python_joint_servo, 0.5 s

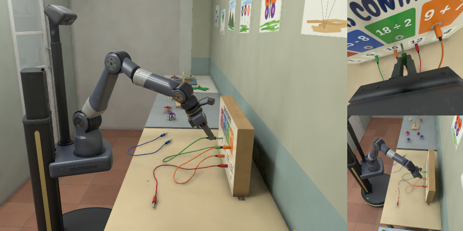R joints 45 40 63 19 48 -34, 549 -420 163, 52 -19 -83, -34 -94 0, 12. Torso joints 378. Base. Camera 22 -1516 612, 30 91 -29, 95 -31 1
arm.servo_j([0.794, 0.692, 1.097, 0.328, 0.843, -0.600])
arm.gripper.move(0.012)
torso.move(0.378)
base.move(0.000, 0.000, 0.000)

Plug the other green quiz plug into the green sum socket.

arm.servo_j([0.783, 0.719, 1.052, 0.322, 0.851, -0.591])
arm.gripper.move(0.000)
